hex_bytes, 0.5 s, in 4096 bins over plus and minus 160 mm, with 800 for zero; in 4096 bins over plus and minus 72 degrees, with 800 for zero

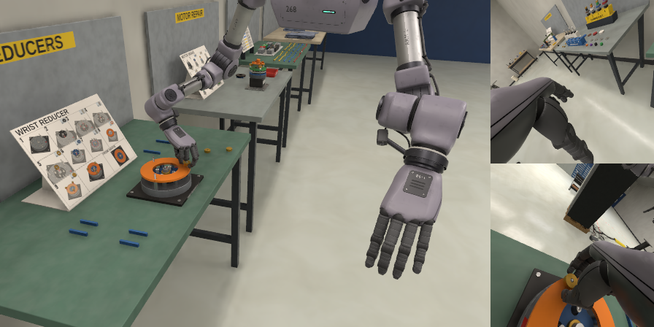R -199 597 1153, -2 100 -1, 87 1 -49, 30, tips 15 25 124, 22 69 125, 5 69 125, -11 40 66, -27 38 59. L 251 392 474, 0 100 0, 57 0 82, 96, tips 15 12 123, 26 -105 124, 5 -106 125, -16 -106 122, -40 -102 103. Base. Camera 692, 1 46 89, 100 -3 0

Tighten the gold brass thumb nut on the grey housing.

7FD7FC7F97FA7FA53BB05800800800800800800800800800800800800800800800800800800800800800000800800800800800800800800800800800800800800800800800800
